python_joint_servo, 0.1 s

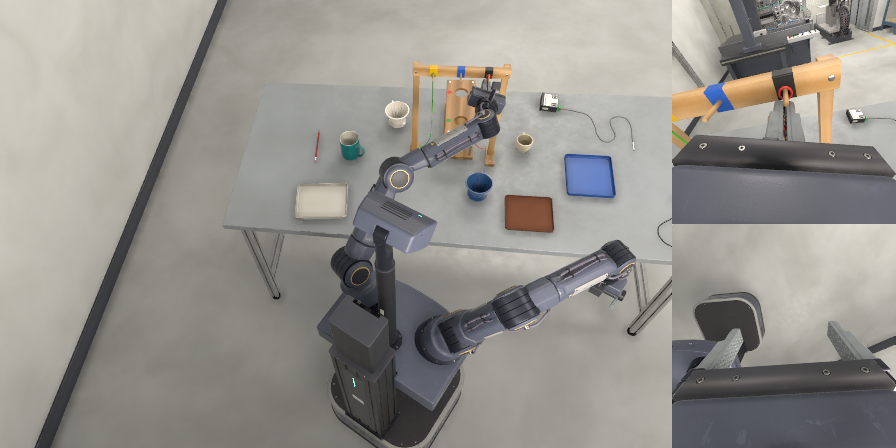R joints 29 1 2 83 -18 86 -28, 342 -465 246, 0 0 -100, 0 -100 0, 110. L joints -21 51 22 38 -103 64 -129, 759 126 433, 87 45 -21, 39 -87 -29, 2. Torso joints 382. Base. Camera -575 -408 1802, 38 39 -84, 59 -80 -10
right.servo_j([0.511, 0.014, 0.035, 1.457, -0.311, 1.508, -0.481])
right.gripper.move(0.110)
left.servo_j([-0.369, 0.891, 0.379, 0.661, -1.796, 1.120, -2.259])
left.gripper.move(0.002)
torso.move(0.382)
base.move(0.000, 0.000, 0.000)

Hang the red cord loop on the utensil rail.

left.gripper.move(0.030)
